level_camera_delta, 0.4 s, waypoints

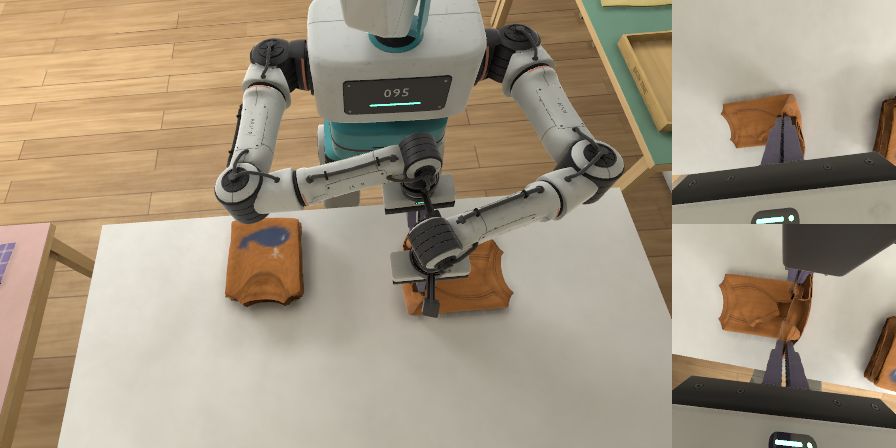R 129 830 373, 9 99 -5, -99 9 -6, 6. L 135 832 249, 8 100 5, -99 9 -5, 3. Base. Camera 1006, -5 90 42, 100 5 0

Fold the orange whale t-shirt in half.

R545515502500500498501 L546514503501500498498 B500500500
